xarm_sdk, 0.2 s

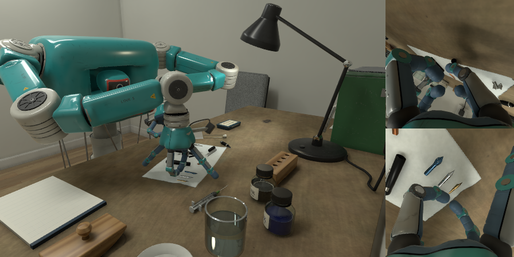R 540 -109 20, 1 0 -100, 33 -94 0, 5, tips 0 -9 111, 96 0 109, 0 9 111, -95 0 109. L 373 14 30, 55 -43 -72, -57 44 -70, 6, tips 0 0 123, 20 0 91, 0 -19 91, -19 0 91. Camera 930 -500 315, -63 72 -31, 75 66 -1
right.set_servo_cartesian([539.9, -109.1, 20.2, -180.0, -0.3, 19.4])
right.set_gripper_position(34)
right.move_thumb(0.0, -9.4, 110.8)
right.move_index(95.9, 0.0, 108.9)
right.move_middle(0.0, 9.0, 110.7)
right.move_ring(-95.5, 0.0, 108.7)
left.set_servo_cartesian([373.4, 14.1, 30.1, -135.9, -0.1, -128.2])
left.set_gripper_position(39)
left.move_thumb(0.0, -0.1, 123.2)
left.move_index(19.5, 0.0, 90.8)
left.move_middle(0.0, -19.3, 91.0)
left.move_ring(-19.5, 0.0, 90.9)

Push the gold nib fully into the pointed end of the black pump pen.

right.set_servo_cartesian([548.1, -107.4, 11.6, -180.0, -0.3, 17.4])
right.set_gripper_position(35)
right.move_index(96.5, 0.0, 108.6)
right.move_middle(0.0, 9.2, 110.7)
right.move_ring(-96.0, 0.0, 108.1)
left.set_servo_cartesian([373.5, 13.8, 30.3, -135.9, -0.1, -128.2])
left.move_thumb(0.0, 0.7, 123.6)
left.move_index(19.9, 0.0, 90.8)
left.move_middle(0.0, -19.8, 91.4)
left.move_ring(-19.9, 0.0, 90.8)
